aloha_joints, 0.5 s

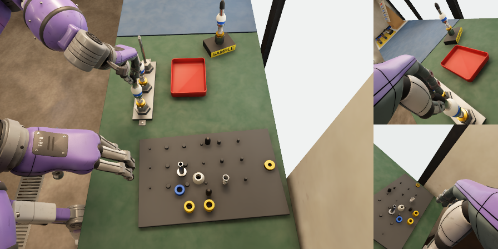R joints 136 30 -65 118 -96 111 -97, 417 -46 382, 0 0 -100, 100 0 0, 96, tips 15 -12 123, 21 106 124, 4 106 125, -13 107 122. L joints 148 61 -122 122 68 -95 115, 468 315 188, 0 0 -100, -54 -84 0, 10, tips 16 -35 124, 24 -60 125, 6 -60 125, -10 -41 58. Torso joints 436. Base. Camera 560 -245 806, 6 51 -86, 98 -17 -4
[2.577, 1.067, -2.124, 2.132, 1.184, -1.665, 2.001, 0.11, 0.016, -0.035, 0.124, 0.024, -0.060, 0.125, 0.006, -0.060, 0.125, -0.010, -0.041, 0.058, 2.365, 0.525, -1.131, 2.052, -1.675, 1.937, -1.689, 1.00, 0.015, -0.012, 0.123, 0.021, 0.106, 0.124, 0.004, 0.106, 0.125, -0.013, 0.107, 0.122, 0.436, 0.000, 0.000, 0.000]

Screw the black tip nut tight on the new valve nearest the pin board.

[2.584, 1.431, -2.063, 2.163, 1.232, -1.115, 0.805, 0.00, 0.016, -0.044, 0.121, 0.023, -0.055, 0.123, 0.006, -0.057, 0.123, -0.010, -0.042, 0.056, 2.365, 0.525, -1.132, 2.052, -1.676, 1.937, -1.690, 1.00, 0.015, -0.012, 0.123, 0.021, 0.106, 0.124, 0.004, 0.106, 0.125, -0.013, 0.107, 0.122, 0.436, 0.000, 0.000, 0.000]
